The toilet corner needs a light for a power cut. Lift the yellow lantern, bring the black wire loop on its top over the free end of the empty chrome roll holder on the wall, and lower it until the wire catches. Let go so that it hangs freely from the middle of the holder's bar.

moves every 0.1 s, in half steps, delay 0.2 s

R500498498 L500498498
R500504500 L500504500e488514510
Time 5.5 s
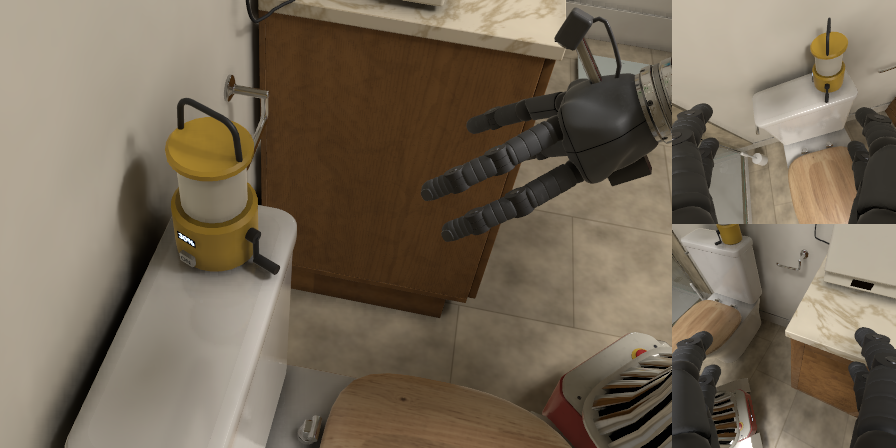C548 R648639537422558478475503597126t518426647i518574647m482574647r482426647e743667532 L535611367423563513539529587126t518574647i518426647m482426647r482574647e609541429

R500518500e518508510 L500516500e470544523
R500536500e528520517 L500534500e455572531
R500548500e528532517 L500546502e451584529
R500552500e524538512 L500552500500500500500e454582525
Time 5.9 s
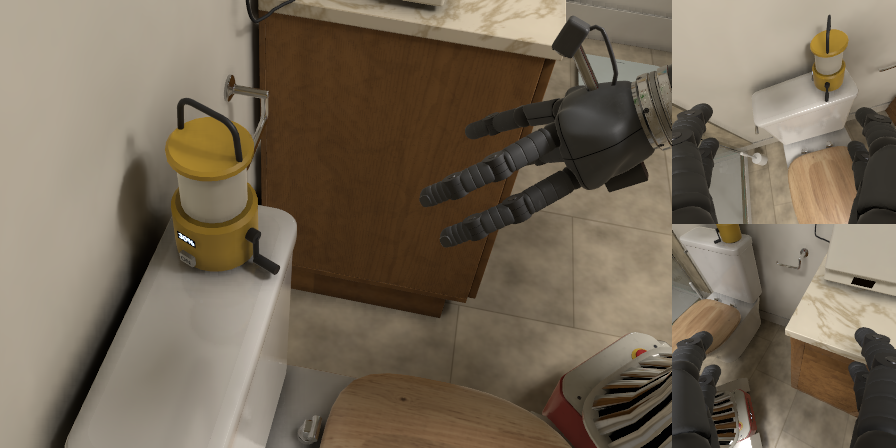C548 R648643537422558478475503597126t518426647i518574647m482574647r482426647e747669533 L535615367423563513539529587126t518574647i518426647m482426647r482574647e604550433

R502550498500500500500e522538510 L500552498e456580519
R502542498e516534512 L500544498e464570513
R502540500e516532514 L502542498e466568511
R502530498e512528516 L504534496e470566511
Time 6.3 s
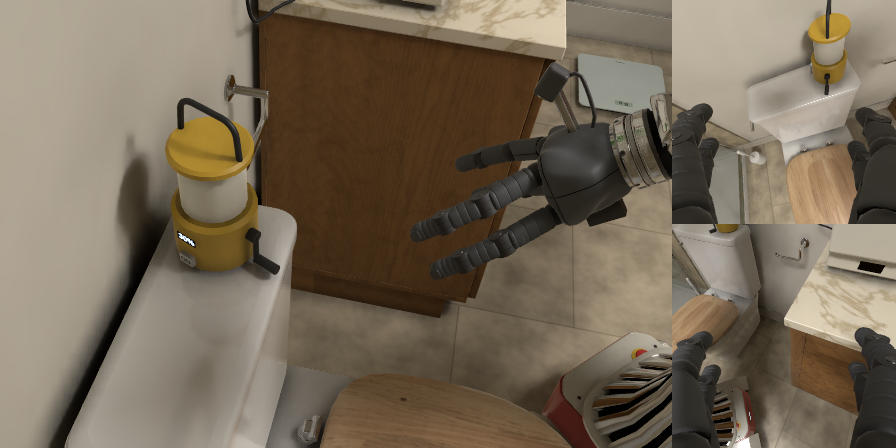C548 R648654537422558478475503597126t518426647i518574647m482574647r482426647e751677536 L535626367423563513539529587126t518574647i518426647m482426647r482574647e595566437

R502514496e510516518 L502518496e474556510
Re508502512 Le484530506
hold
hold
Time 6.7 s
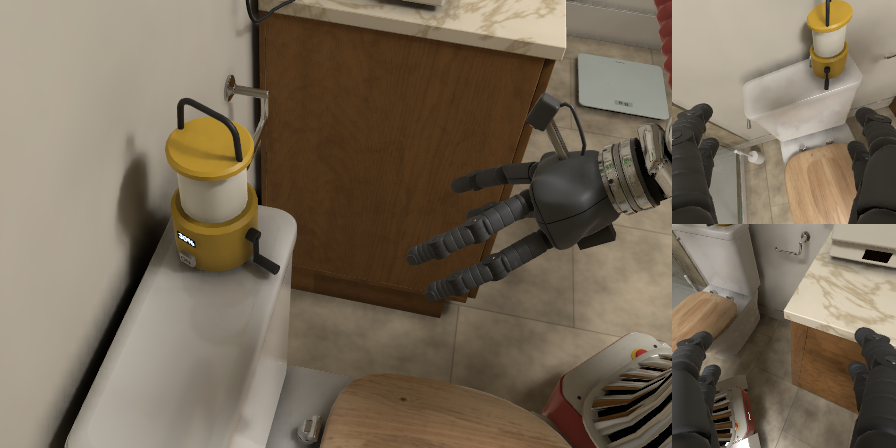C548 R648659537422558478475503597126t518426647i518574647m482574647r482426647e753681539 L535631367423563513539529587126t518574647i518426647m482426647r482574647e589577439

hold
hold
L488504508502502500500
L470510519506506498500
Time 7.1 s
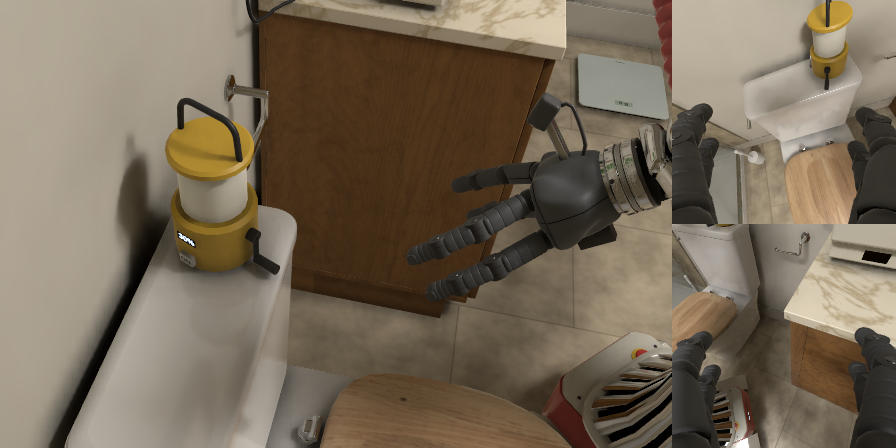C548 R648659537422558478475503597126t518426647i518574647m482574647r482426647e753680539 L535631367423563513539529587126t518574647i518426647m482426647r482574647e589577439

L447518533508510496500
L433524543510512494500
L425528551512514492500
L421532554514516492500
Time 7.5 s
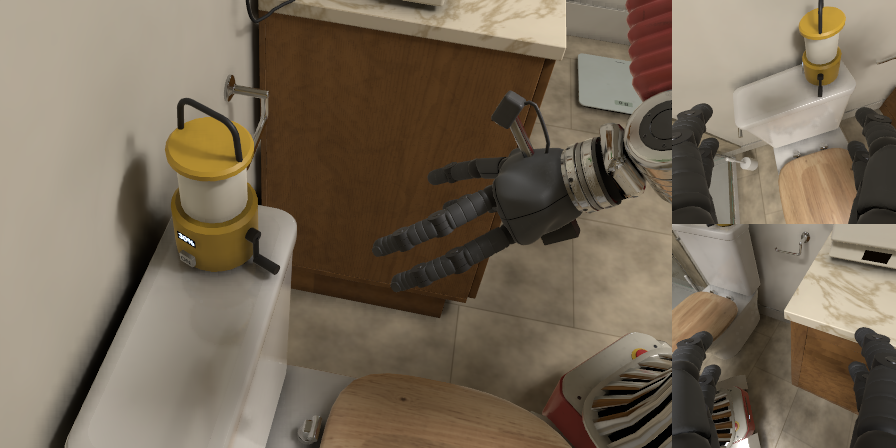C548 R648659537422558478475503597126t518426647i518574647m482574647r482426647e753680539 L525635374426564521545524586126t518574647i518426647m482426647r482574647e587580439

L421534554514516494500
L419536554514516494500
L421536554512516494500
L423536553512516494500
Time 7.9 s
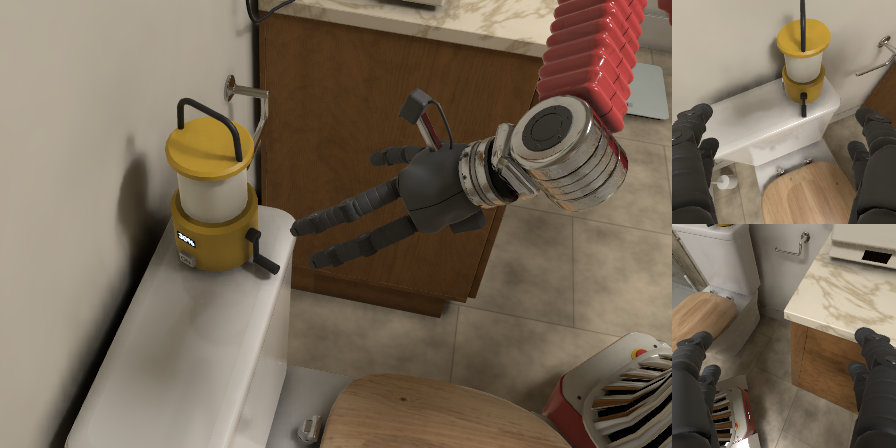C548 R648659537422558478475503597126t518426647i518574647m482574647r482426647e753680539 L506644388434565537557511581126t518574647i518426647m482426647r482574647e581584437

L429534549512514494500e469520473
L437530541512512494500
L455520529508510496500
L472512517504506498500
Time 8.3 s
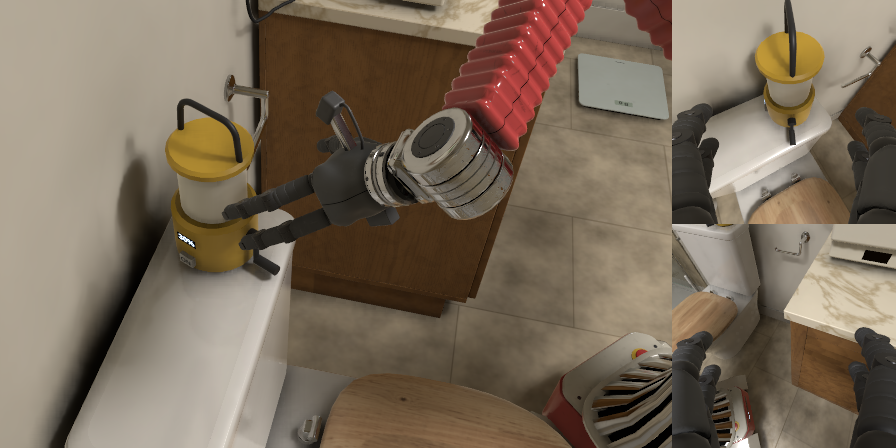C548 R648659537422558478475503597126t518426647i518574647m482574647r482426647e753680539 L493650397441565548565502576126t518574647i518426647m482426647r482574647e574589432

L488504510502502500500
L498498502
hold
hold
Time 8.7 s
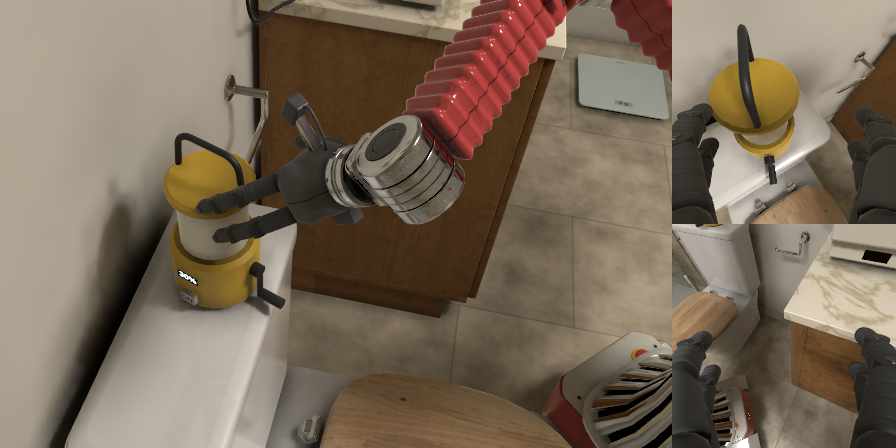C548 R648659537422558478475503597126t518426647i518574647m482574647r482426647e753680539 L489652400443564551567500575126t518574647i518426647m482426647r482574647e572591431

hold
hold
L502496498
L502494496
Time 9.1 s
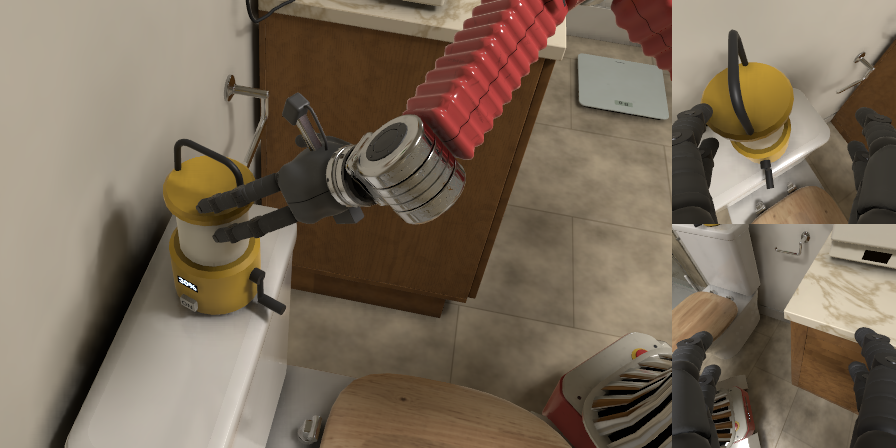C548 R648659537422558478475503597126t518426647i518574647m482574647r482426647e753680539 L489652400443564551567500575126t518574647i518426647m482426647r482574647e572591431

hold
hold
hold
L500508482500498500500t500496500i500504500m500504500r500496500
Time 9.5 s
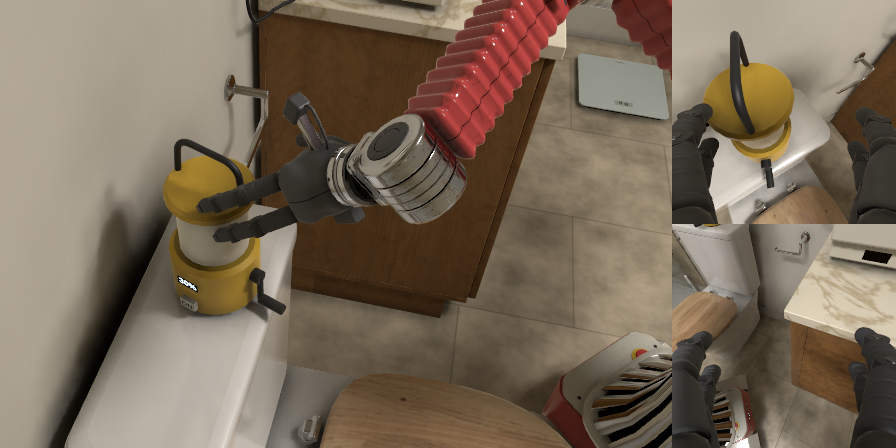C548 R648659537422558478475503597126t518426647i518574647m482574647r482426647e753680539 L489652400443564551567500575126t518574647i518426647m482426647r482574647e573590431

L501520462500494500500t500495500i500505500m500505500r500495500
L495534448502492500500t500495500i500505500m500505500r500495500
L489540450502492500500t500496500i500504500m500504500r500496500
L472532481500494500500t500497500i500505500m500505500r500495500
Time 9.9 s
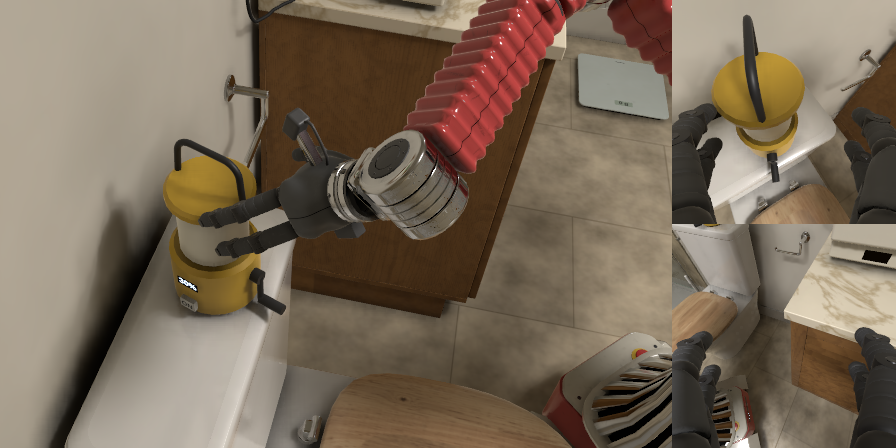C548 R648659537422558478475503597126t518426647i518574647m482574647r482426647e753680539 L489657392441564549564500577121t518569647i518431647m482431647r482569647e570593427

L456522515t500497500
L449510537t500497500i500504500m500504500r500496500e494516506
L453504537t500497500i500504500m500504500r500496500e498510506
L463498529t500497500i500504500m500504500r500496500
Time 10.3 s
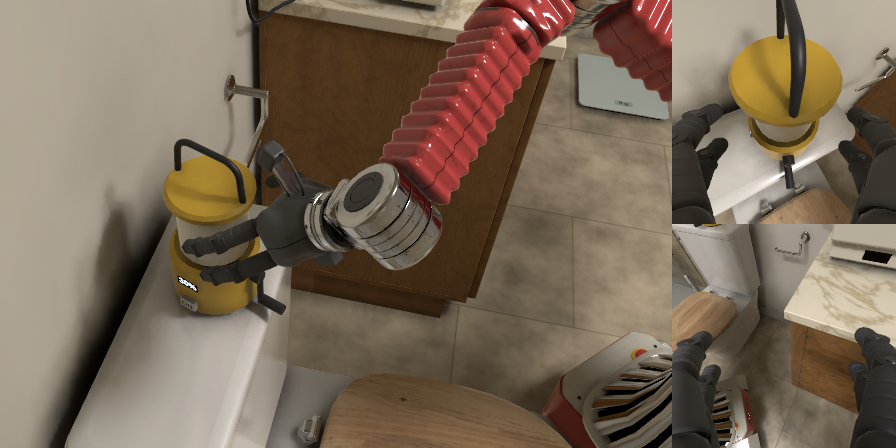C548 R648659537422558478475503597126t518426647i518574647m482574647r482426647e753680539 L481662394440564548562500578113t518565647i518436647m482436647r482564647e566597425

L474498521t500497500i500504500m500504500r500496500
L486498512t500497500i500504500m500504500r500496500
Lt500497500i500504500m500504500r500496500
Lt500497500i500504500m500504500r500496500
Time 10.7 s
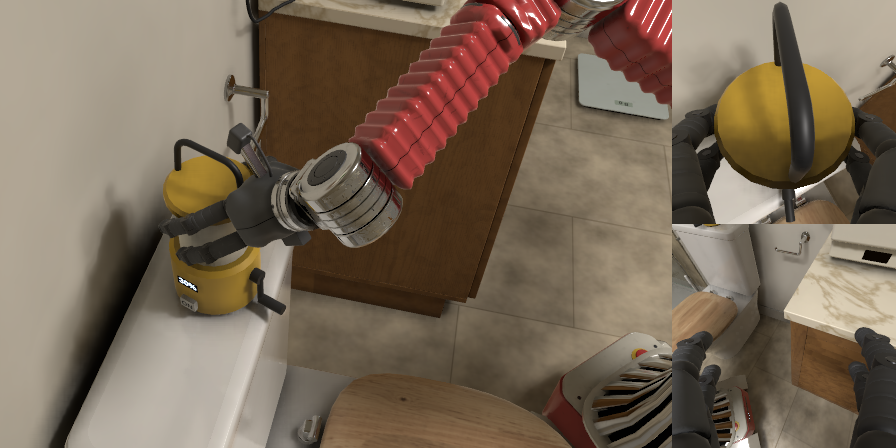C548 R648659537422558478475503597126t518426647i518574647m482574647r482426647e753680539 L475662399440564548562500578104t518561647i518441647m482441647r482559647e566599426

Lt500497500i500504500m500504500r500496500
Lt500497500i500504500m500504500r500496500
Lt500497500i500504500m500504500r500496500
Lt500496500i500504500m500504500r500495500
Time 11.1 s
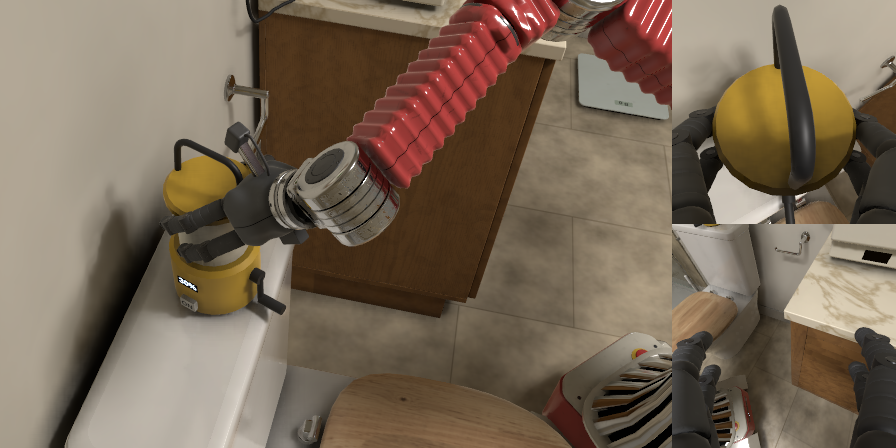C548 R648659537422558478475503597126t518426647i518574647m482574647r482426647e753680539 L475662399440564548562500578096t518557647i518445647m482445647r482555647e566599426

Lt500496500i500505500m500505500r500495500
Lt500501500i500505500m500505500r500495500
Li500499500m500505500r500495500
Li500499500m500505500r500495500
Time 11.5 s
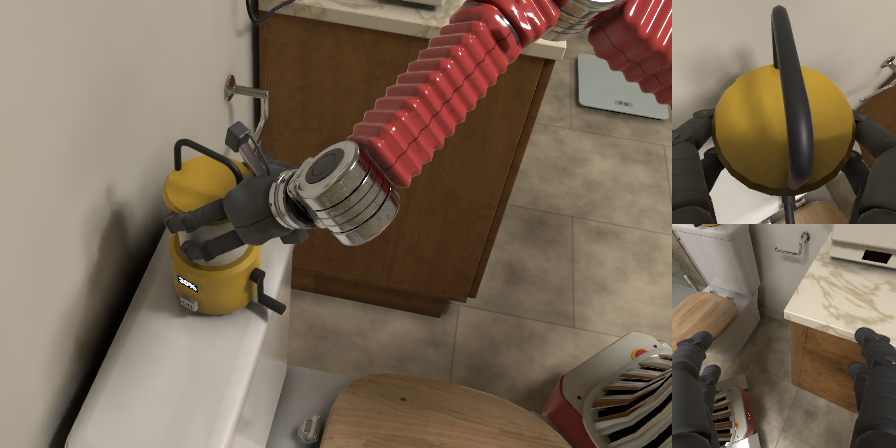C548 R648659537422558478475503597126t518426647i518574647m482574647r482426647e753680539 L475662399440564548562500578091t518556647i518449647m482450647r482549647e566599426

Lm500505500r500495500
Lm500505500r500501500
Lt500490500i500508500m500507500r500493500
Lt500478500i500524499m500522498r500476498
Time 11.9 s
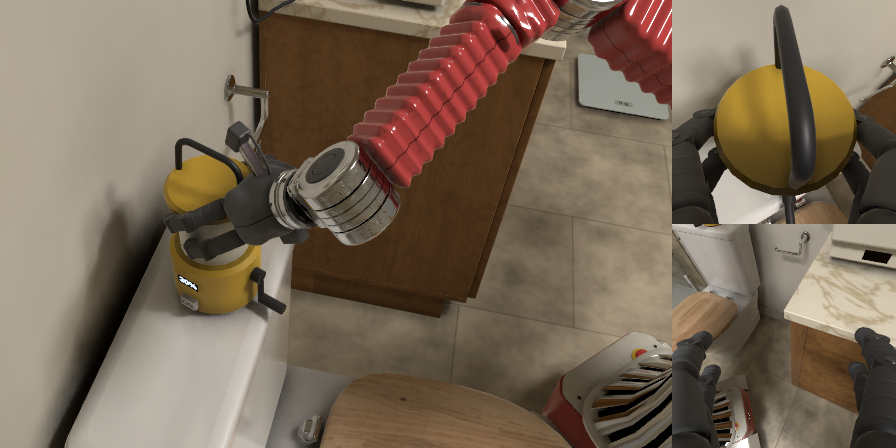C548 R648659537422558478475503597126t518426647i518574647m482574647r482426647e753680539 L475662399440564548562500578094t518558647i518448647m482454647r482548647e566599426

Lt500468498i500538494m500537492r500461492
Lt500467497i500541492m500542489r500458490
Lt500470497m500543489
hold
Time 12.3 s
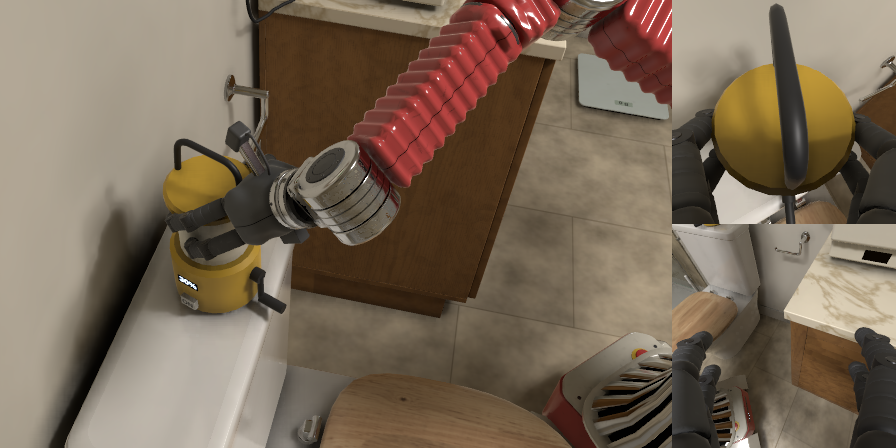C548 R648659537422558478475503597126t518426647i518574647m482574647r482426647e753680539 L475662399440564548562500578083t518551646i518452646m482455647r482544646e566599426

hold
L500498496
L500496496
L500480496
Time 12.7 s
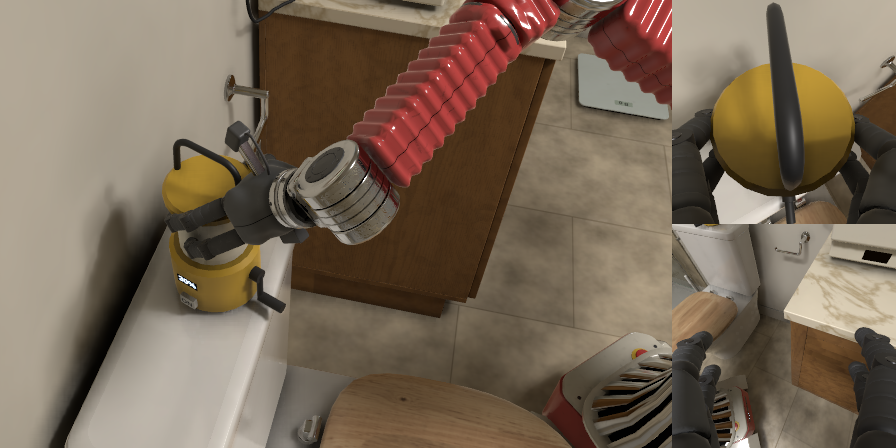C548 R648659537422558478475503597126t518426647i518574647m482574647r482426647e753680539 L475662399440564548562500578082t518551646i518452646m482455647r482544646e566599426

L502464496
L502454500
L506454500
L504468498
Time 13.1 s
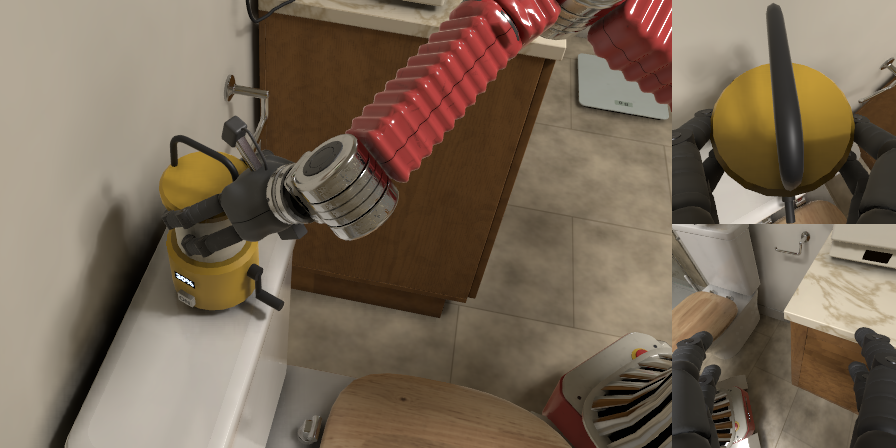C548 R648659537422558478475503597126t518426647i518574647m482574647r482426647e753680539 L474658399440565547562500579082t518551646i518452646m482455647r482544646e567597426

hold
hold
hold
L510492518500498502500
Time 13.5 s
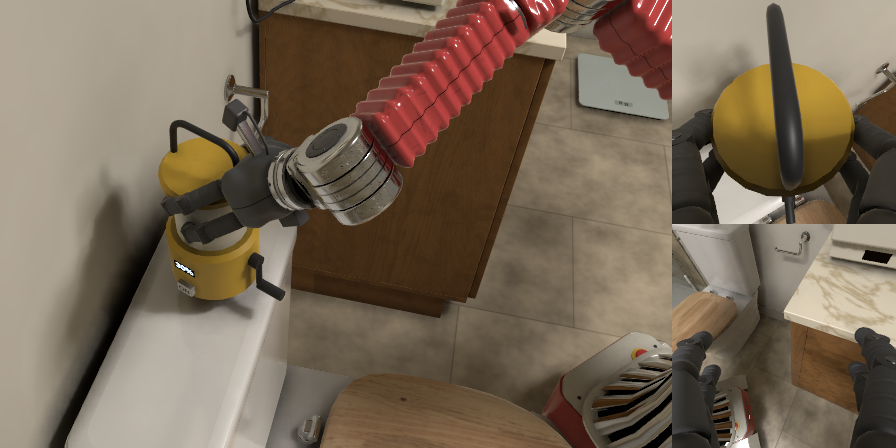C548 R648659537422558478475503597126t518426647i518574647m482574647r482426647e753680539 L474655399440564548562500578082t518551646i518452646m482455647r482544646e567596426

L517492540500496502500
L527490571500496500500i500540493m500541489
L532490589500494500500m500542489e551488575
L536492601500492502500e562490585
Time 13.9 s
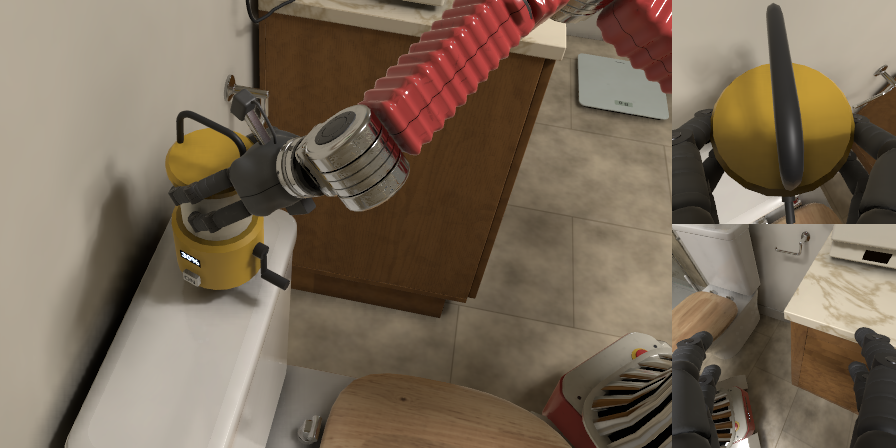C548 R648659537422558478475503597126t518426647i518574647m482574647r482426647e753680539 L478655410439564546560500580082t518551646i518452646m482455647r482544646e571596434

L538492605498492502500e566498585
L538494605498492500500e570502581
L538498607500492500500e575506577
L538504605500492500500e575512571
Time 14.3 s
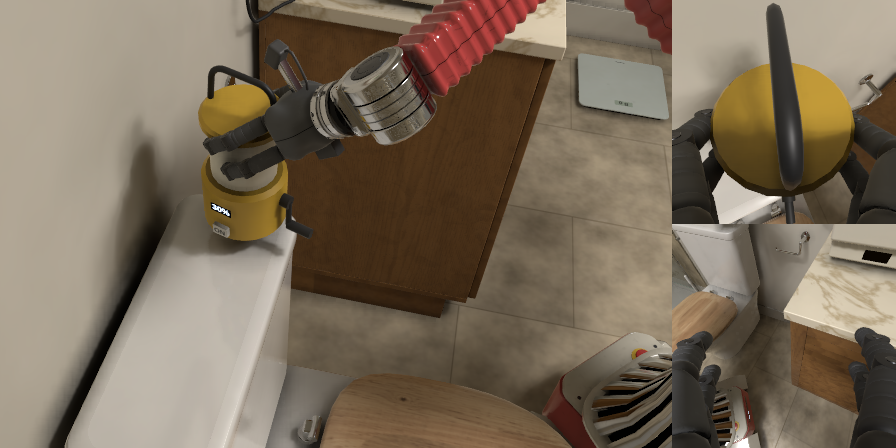C548 R648659537422558478475503597126t518426647i518574647m482574647r482426647e753680539 L484655429436564542555502583082t518551646i518452646m482455647r482544646e585595452

L538512603498492500500e573520565
L536524597498492502500e569528559
L534536591500494502500e559536551
L531560573500496500500m500543488e543546543
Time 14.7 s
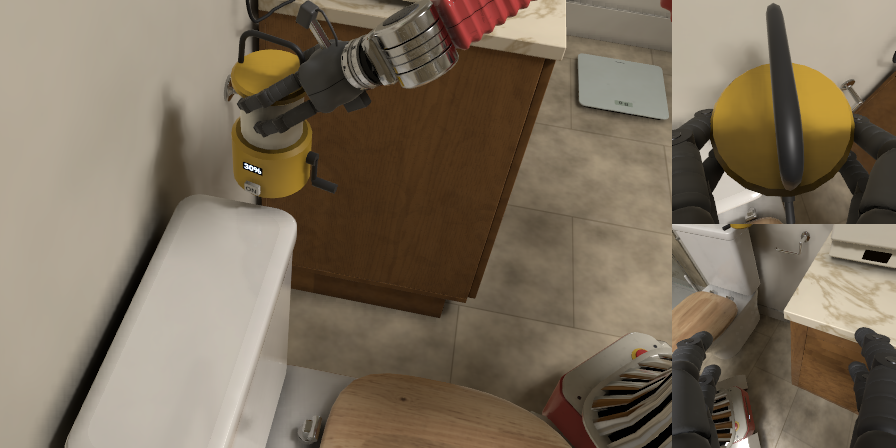C548 R648659537422558478475503597126t518426647i518574647m482574647r482426647e753680539 L491659451433564537550503586082t518551646i518452646m482455647r482544646e601599466

L525580556500496500500e527554535
L517594532500496502500e509562526
Re500502498 L514600516500496502500e500570522
R502496498 L510604508500492500500e498576518
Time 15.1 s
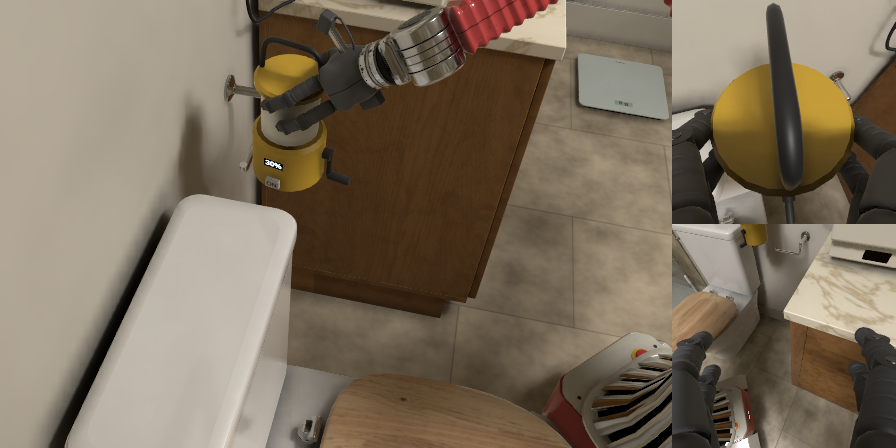C548 R648659537422558478475503597126t518426647i518574647m482574647r482426647e753680539 L496676464432564535547503588082t518551646i518452646m482455647r482544646e607610474

L508604506500488500500e502578516
L510602506500484500500m500542489e508574514
L510598504500480502500e508572510
L510592506502478502500
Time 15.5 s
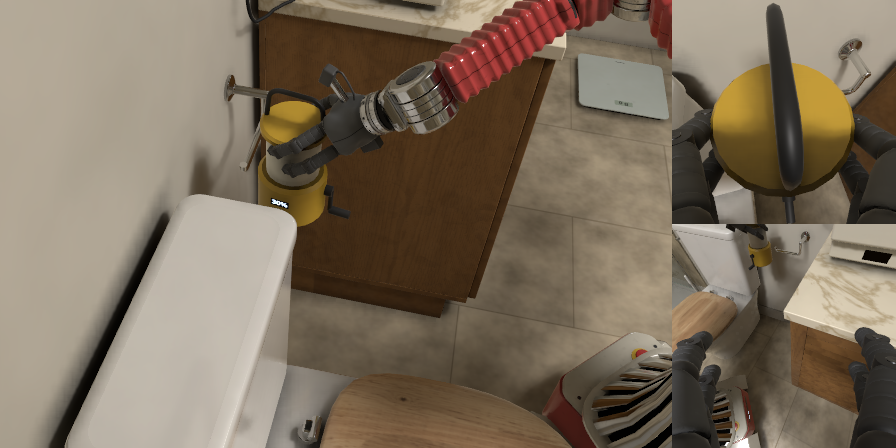C548 R648659537422558478475503597126t518426647i518574647m482574647r482426647e753681539 L497703466429565527538503592082t518551646i518452646m482455647r482544646e607627478

L508582504502478500500
L506560502500484500500m499543488
L504534500500490500500
L504510498500494502500
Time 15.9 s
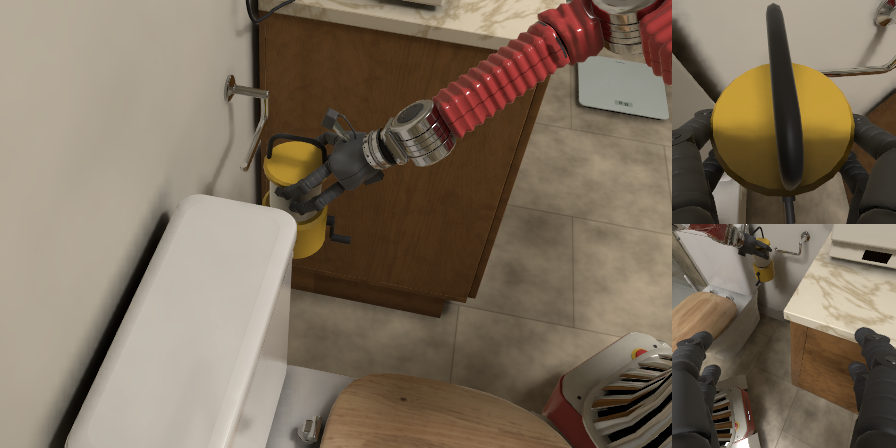C548 R648659537422558478475503597126t518426647i518574647m482574647r482426647e753681539 L498719467426565518526502597082t518551646i518452646m482455647r482544646e609639479

Lm499542489
hold
hold
hold
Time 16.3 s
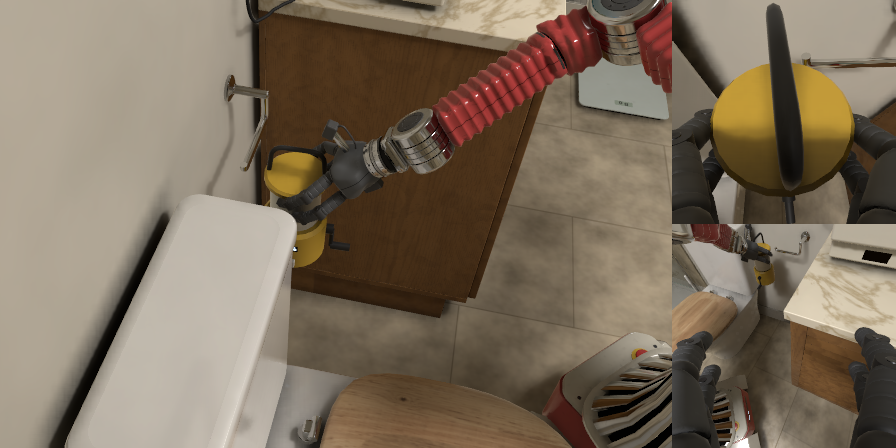C548 R648659537422558478475503597126t518426647i518574647m482574647r482426647e753681539 L498722467425564516523503597082t518551646i518452646m482455647r482544646e610642479

hold
hold
L504490498
hold
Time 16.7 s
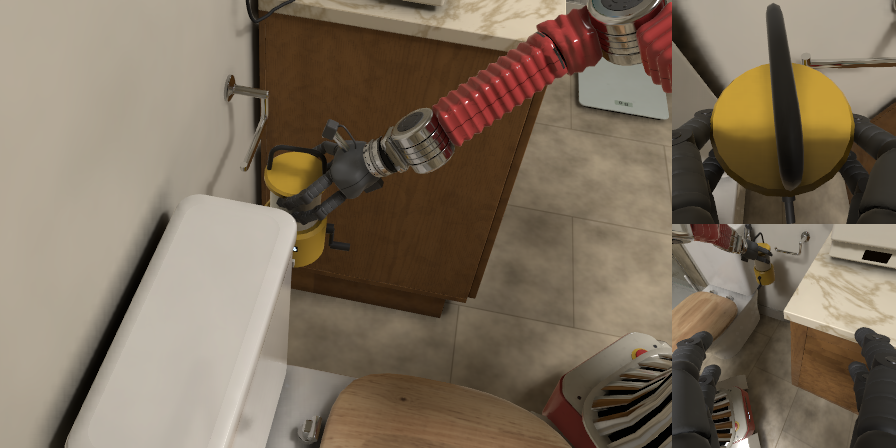C548 R648659537422558478475503597126t518426647i518574647m482574647r482426647e753681539 L498722467425564516524503597082t518551646i518452646m482455647r482544646e610642479

hold
L502490500
hold
L502502500500498500500
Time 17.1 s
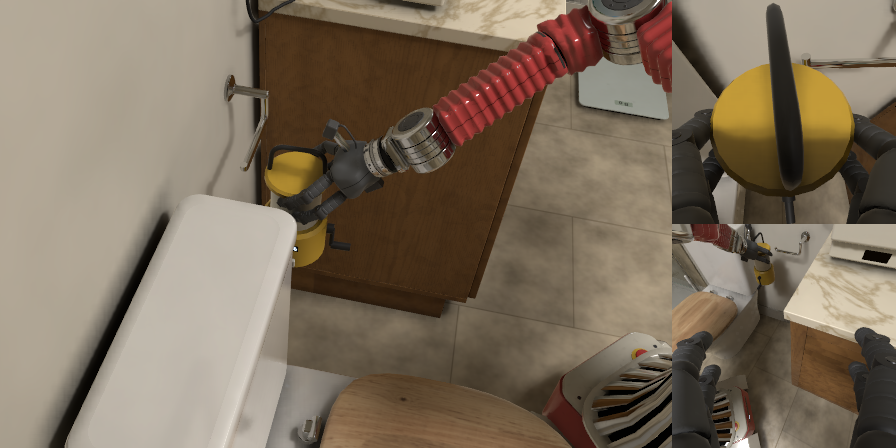C548 R648659537422558478475503597126t518426647i518574647m482574647r482426647e753681539 L498721467425564516524503597082t518551646i518452646m482455647r482544646e610641479

L504520498500494500500i499540494m499543488r499461490
L504544498500490500500
L502566502500486500500
L486566506500488500500
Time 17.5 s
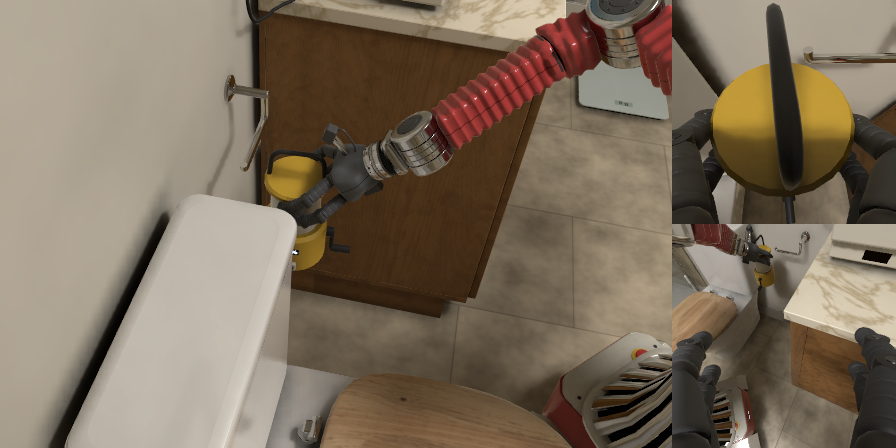C548 R648659537422558478475503597126t518426647i518574647m482574647r482426647e753681539 L498727467425564513520503598082t518551646i518452646m482455647r482544646e610645478

L462546511i499540494m499541489r499461490
L440516515500502502500
L434502517500508502500i499540494m499542489r499461490
L434492521500510500500
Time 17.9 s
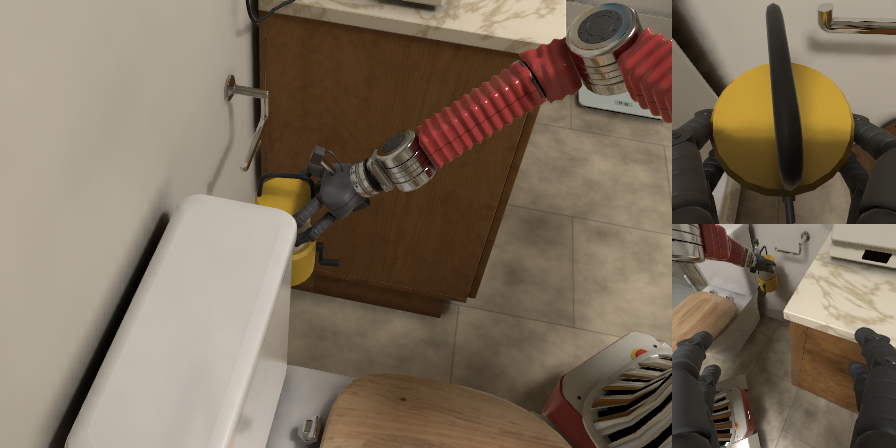C548 R648659537422558478475503597126t518426647i518574647m482574647r482426647e753681539 L490739469424565510515503599082t518551646i518452646m482455647r482543646e602653474

L437490527502510500500
L451488541
L477490554500504500500
L497492562
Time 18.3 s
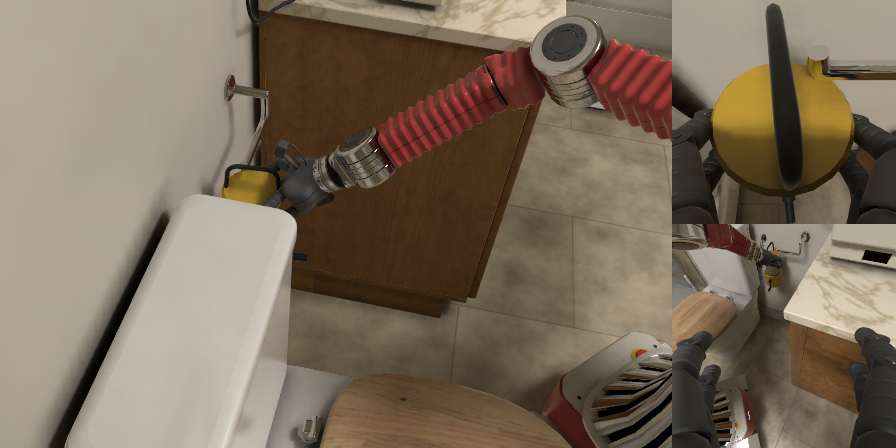C548 R648659537422558478475503597126t518426647i518574647m482574647r482426647e753681539 L477739475425564514521503598082t518550646i518452646m482455647r482543646e588653465

L507496560
L509502556
L511504556
L509504548
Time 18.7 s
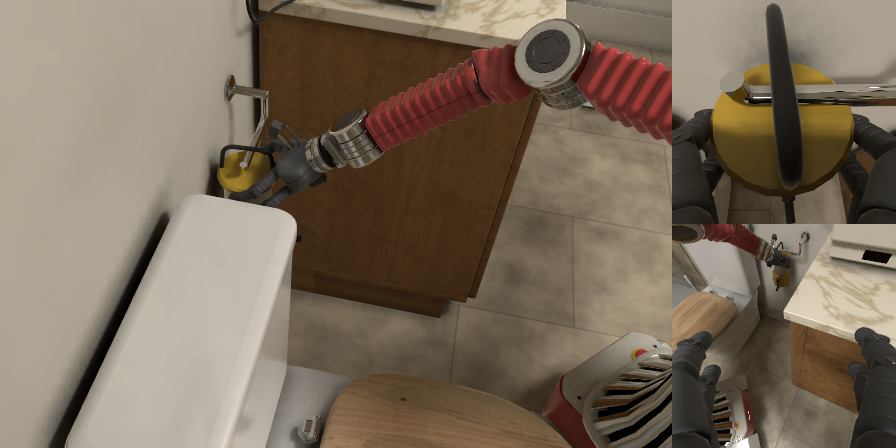C548 R648659537422558478475503597126t518426647i518574647m482574647r482426647e753681539 L477740488425565514521503598082t518550646i518452646m482455647r482543646e584651462

L505504534
L502506516i499541493m499543488r499461490
L502504508i499541494m499542489r499461490
L502500500
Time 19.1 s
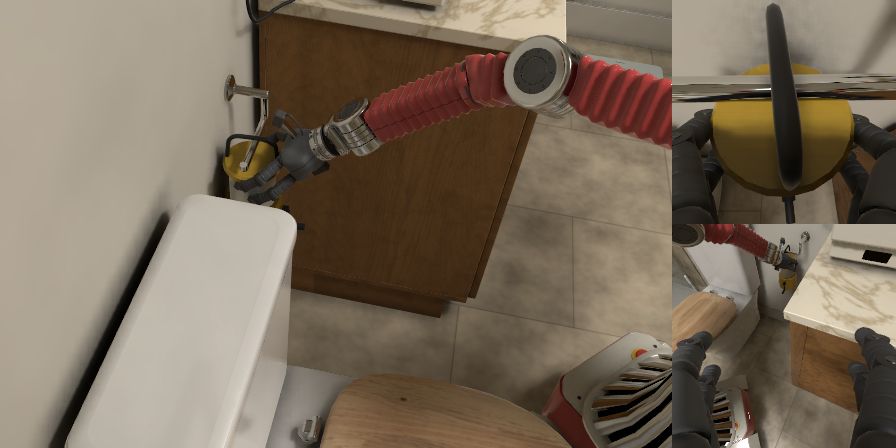C548 R648659537422558478475503597126t518426647i518574647m482574647r482426647e753681539 L477743496425565514521503598082t518550646i518452646m482455647r482543646e581655458

L502494500
hold
Lt501473498i499541494m499542489r499461490
Li499541493m499542488r499461490
L502498500t500486500i499521499m499522497r499479497
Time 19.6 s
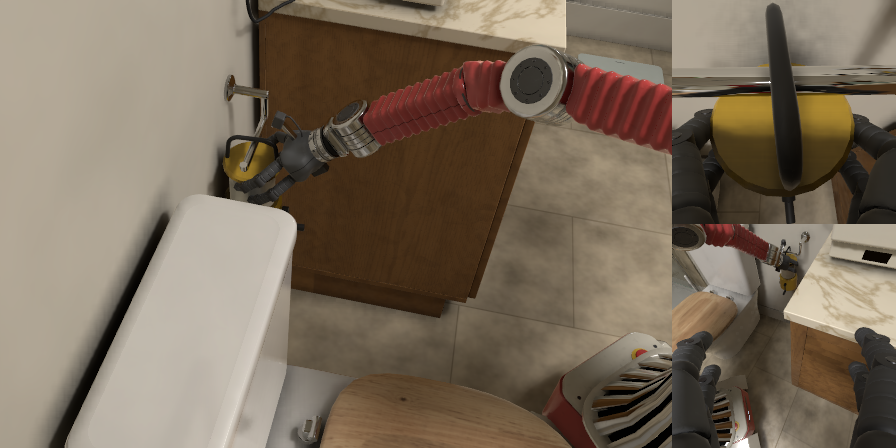C548 R648659537422558478475503597126t518426647i518574647m482574647r482426647e753681539 L477744496425565515522503598082t518550646i518452646m482455647r482543646e581656458

Lt499500500i500501501m500500501r500499500
Li500500501m500499500r500501500
Lt500499500
Lt500499500i500502500r500501500
Li500502500m500501500
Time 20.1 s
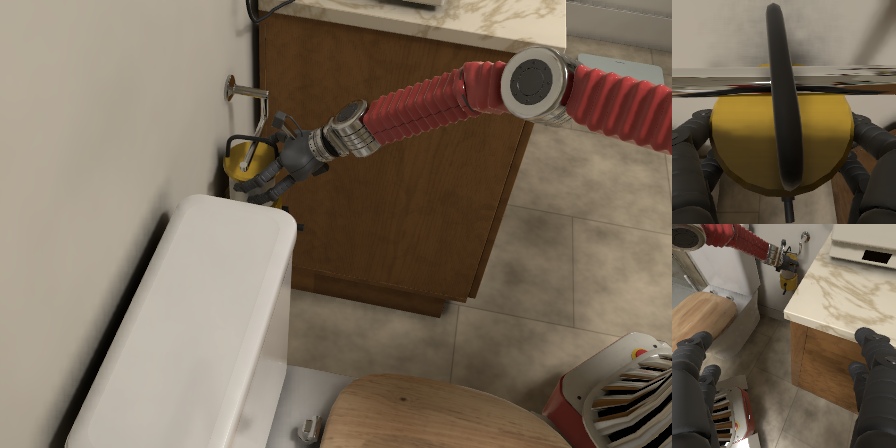C548 R648659537422558478475503597126t518426647i518574647m482574647r482426647e753681539 L477744496425565515522503598090t518554645i518448646m482452647r482545646e581657457

Lt500503500i500498500m500496500r500505500
Lt500507501i500494501m500489500r500513500
Lt501509501i500489500m500485499r500516500
Lt501512501i500488500m500486500r500515500
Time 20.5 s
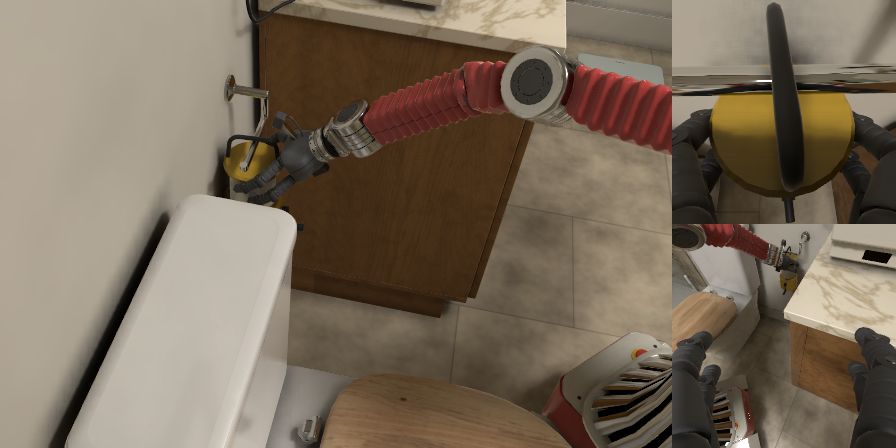C548 R648659537422558478475503597126t518426647i518574647m482574647r482426647e753681539 L478744496425565515522503598096t518557645i518445646m482448647r482550646e581657458

Lt500509501i500489500m500489500r500512500
Lt500508501i500490500m500490500r500511500
Li500492500m500491500r500510500
Lt500504500r500506500
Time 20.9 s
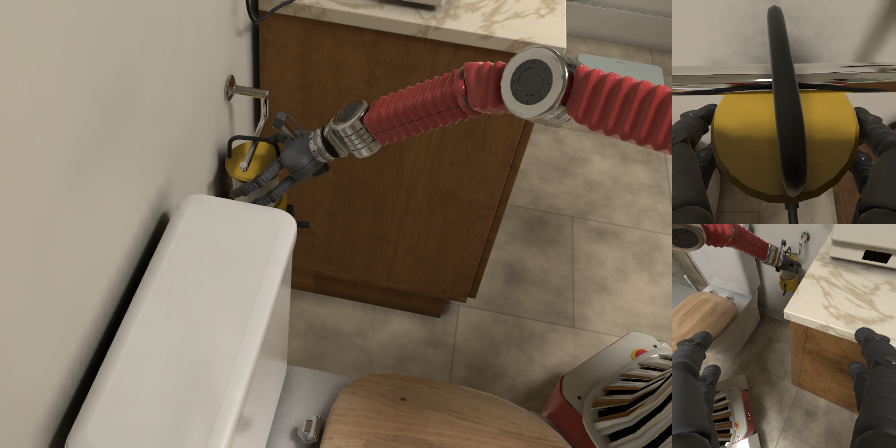C548 R648659537422558478475503597126t518426647i518574647m482574647r482426647e753681539 L478744496425565515522503598123t518570647i518431646m482432647r482568647e581657458

hold
hold
hold
hold
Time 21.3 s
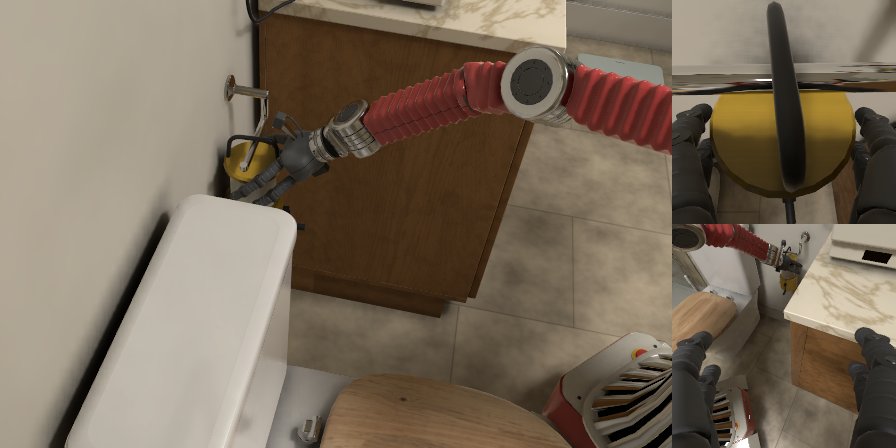C548 R648659537422558478475503597126t518426647i518574647m482574647r482426647e753681539 L478744496425565515522503598126t518574647i518426646m482426646r482574646e581657458

hold
hold
hold
hold
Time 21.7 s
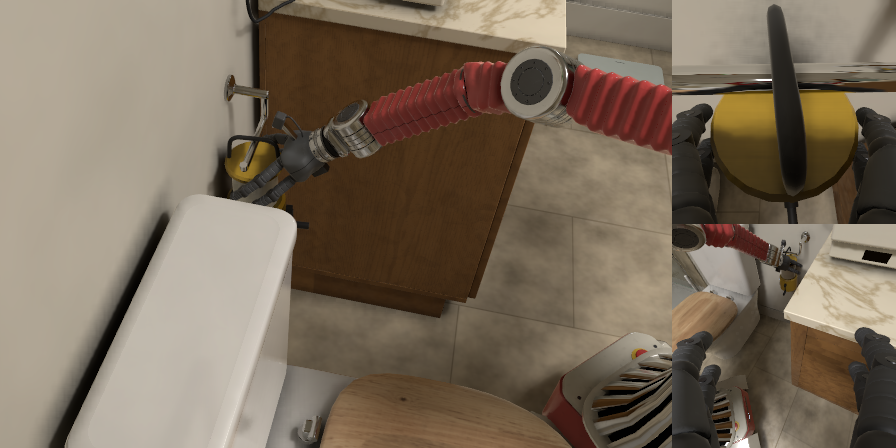C548 R648659537422558478475503597126t518426647i518574647m482574647r482426647e753681539 L478744496425565515522503598126t518574647i518426646m482426646r482574646e581657458

hold
hold
hold
hold
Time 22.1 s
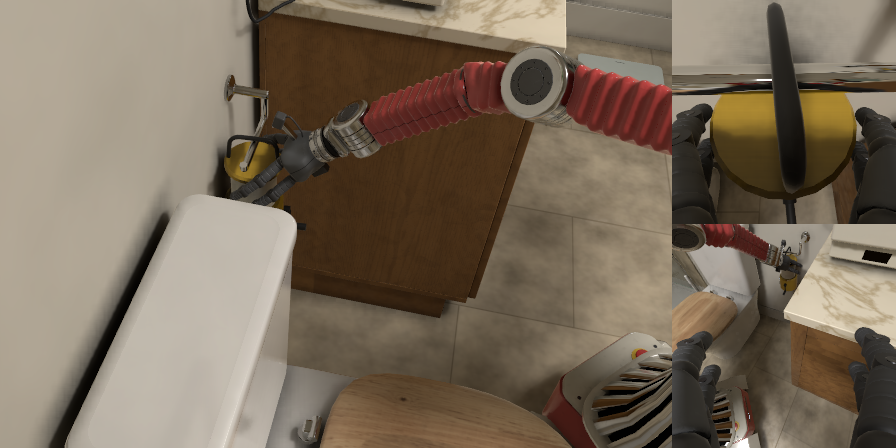C548 R648659537422558478475503597126t518426647i518574647m482574647r482426647e753681539 L478744496425565515522503598126t518574647i518426646m482426646r482574646e581657458

hold
hold
hold
hold
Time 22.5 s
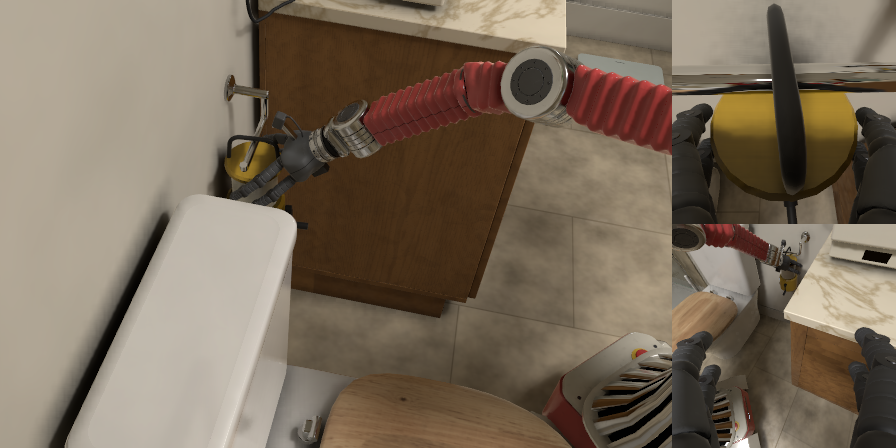C548 R648659537422558478475503597126t518426647i518574647m482574647r482426647e753681539 L478744496425565515522503598126t518574647i518426646m482426646r482574646e581657458

Le510510506
hold
hold
hold
Le508508504
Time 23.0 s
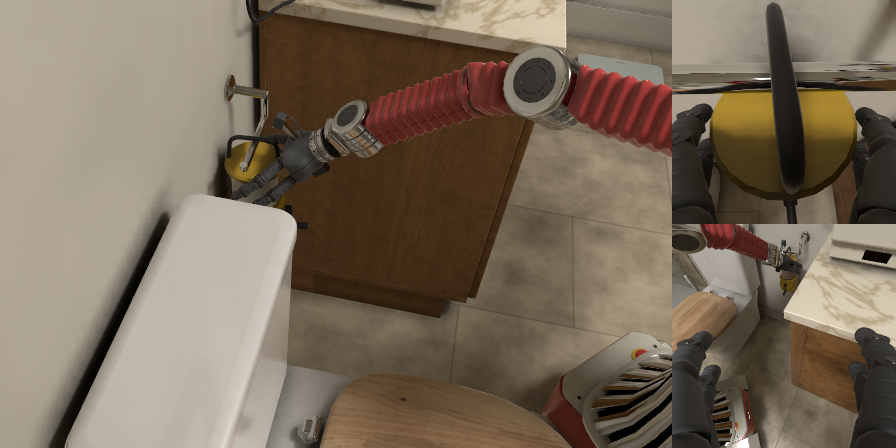C548 R648659537422558478475503597126t518426647i518574647m482574647r482426647e753681539 L478744496425565515522503598126t518574647i518426646m482426646r482574646e582658458

hold
L506498498
L520498494
L536498493
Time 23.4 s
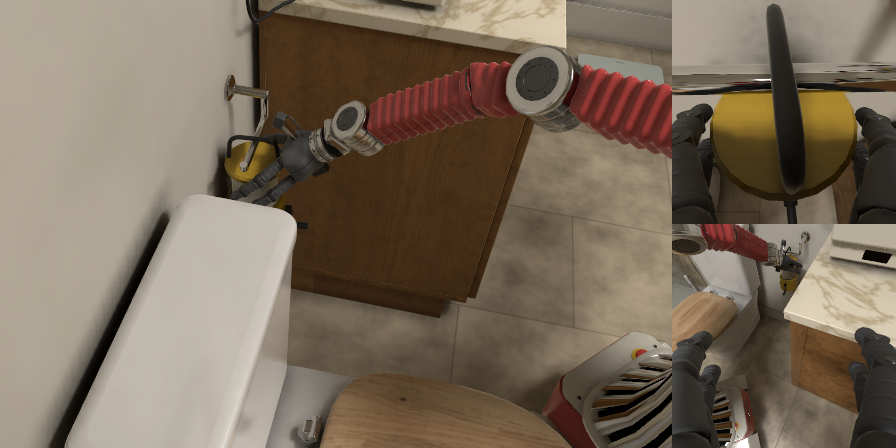C548 R648659537422558478475503597126t518426647i518574647m482574647r482426647e753681539 L478744496425565515522503598126t518574647i518426646m482426646r482574646e583659459

L548498491
L558498487
L564490485
L568478487
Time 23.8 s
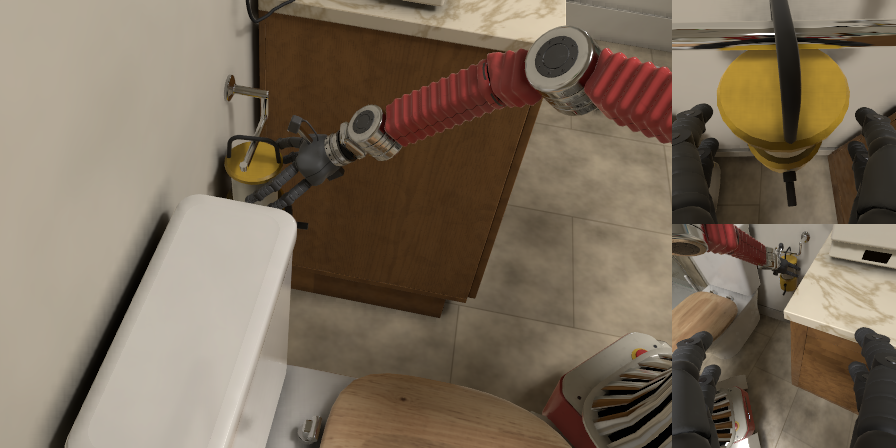C548 R648659537422558478475503597126t518426647i518574647m482574647r482426647e753681539 L487745494425565515522503598126t518574647i518426646m482426646r482574646e593655468

L572464485e567456543
L568456485e563450537
L564456485e559452531
L554464487500500500500e552464523
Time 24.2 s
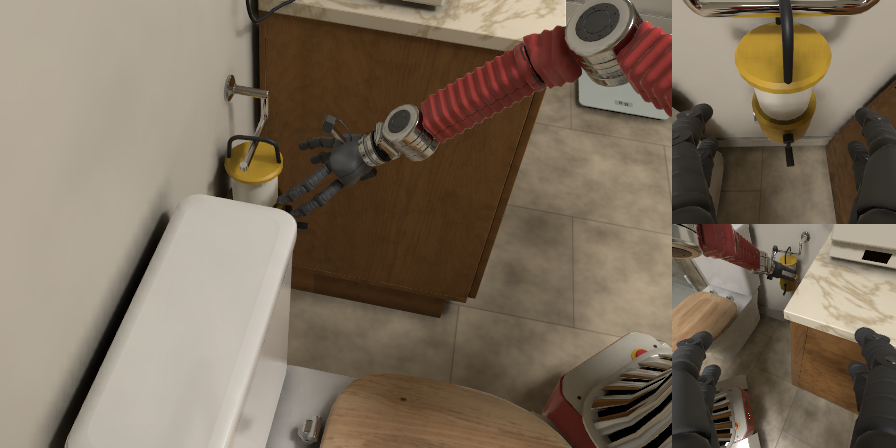C548 R648659537422558478475503597126t518426647i518574647m482574647r482426647e753680539 L502738491425564515522502598126t518574647i518426646m482426646r482574646e608646477

L538472491e532470513
L524482492e518482506
L510490496
hold
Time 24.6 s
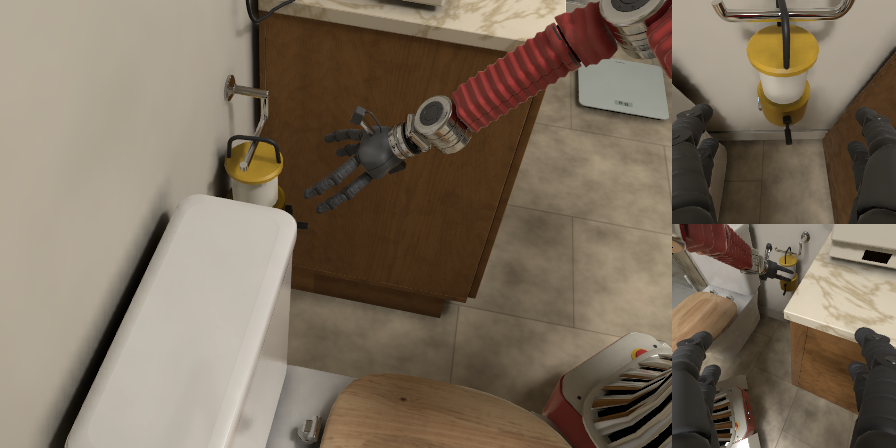C548 R648659537422558478475503597126t518426647i518574647m482574647r482426647e753680539 L511733489425564515522502597126t518574647i518426646m482426646r482574646e616639481

hold
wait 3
L500500500
hold
hold
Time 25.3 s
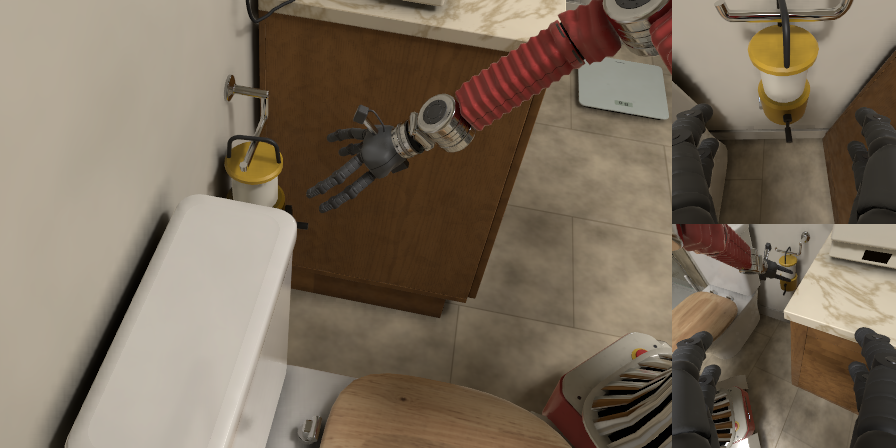C548 R648659537422558478475503597126t518426647i518574647m482574647r482426647e753680539 L511733490425564515522503598126t518574647i518426646m482426646r482574646e616640481

hold
hold
hold
hold
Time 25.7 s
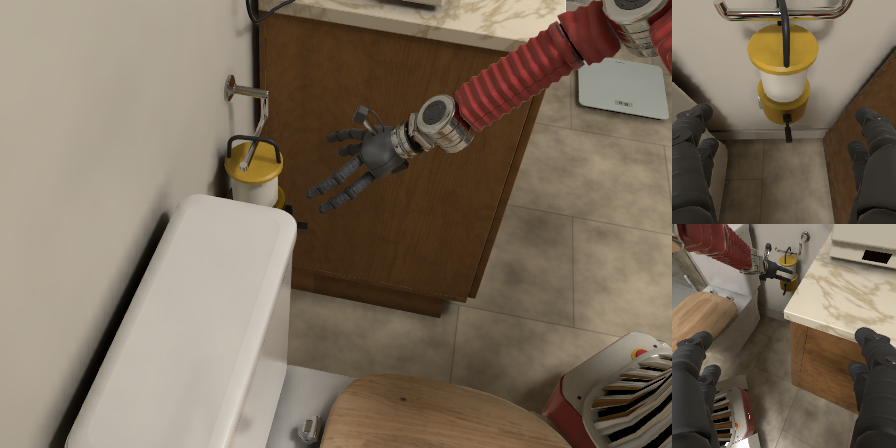C548 R648659537422558478475503597126t518426647i518574647m482574647r482426647e753680539 L511733490425564515522503598126t518574647i518426646m482426646r482574646e616640481

hold
hold
hold
hold
